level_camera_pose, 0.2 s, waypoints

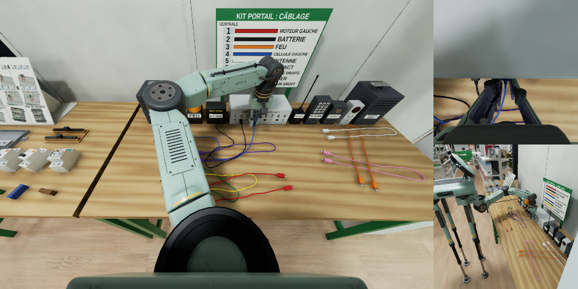R 180 461 528, 0 100 9, 100 0 -1, 14. Base. Head 0 50. Camera 509, 0 77 64, 100 0 0
R545615382500600509600500499014 B500500500 E500500

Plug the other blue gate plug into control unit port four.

R545615382500600509600500499029
